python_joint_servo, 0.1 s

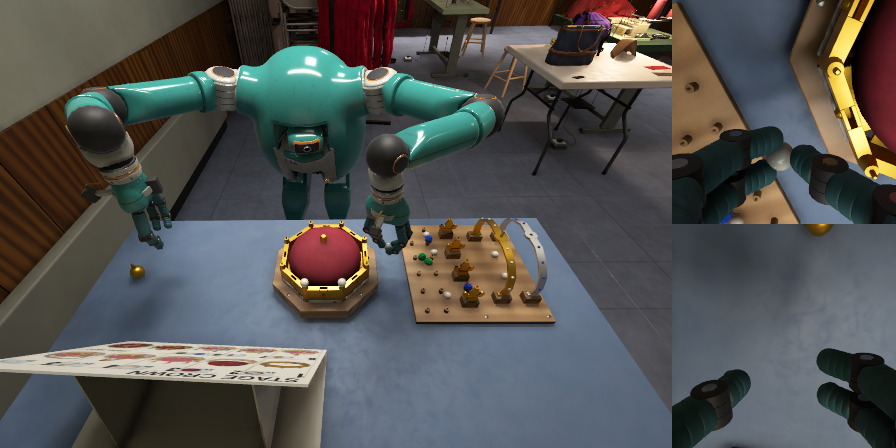R joints 112 65 -64 82 96 -103 -156, 576 -236 970, -1 -1 -100, -94 -34 1, 40, tips 0 -29 146, 12 28 147, -12 28 147. L joints 107 70 -68 96 -85 100 -62, 531 250 915, -5 10 -99, -39 -92 -7, 5, tips 0 12 145, 12 -9 146, -12 -12 147. Torso joints 386. Base. Camera 993 180 1421, -72 -7 -70, -8 100 -2
right.servo_j([1.950, 1.131, -1.117, 1.440, 1.679, -1.799, -2.716])
right.gripper.move(0.040)
right.move_thumb(0.000, -0.029, 0.146)
right.move_index(0.012, 0.028, 0.147)
right.move_middle(-0.012, 0.028, 0.147)
left.servo_j([1.875, 1.213, -1.192, 1.673, -1.480, 1.747, -1.076])
left.gripper.move(0.005)
left.move_thumb(0.000, 0.012, 0.145)
left.move_index(0.012, -0.009, 0.146)
left.move_middle(-0.012, -0.012, 0.147)
torso.move(0.386)
base.move(0.000, 0.000, 0.000)

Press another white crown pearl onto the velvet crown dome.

left.servo_j([1.904, 1.197, -1.169, 1.777, -1.439, 1.773, -0.980])
left.gripper.move(0.000)
left.move_thumb(0.000, 0.002, 0.140)
left.move_index(0.012, -0.002, 0.144)
left.move_middle(-0.012, -0.003, 0.143)
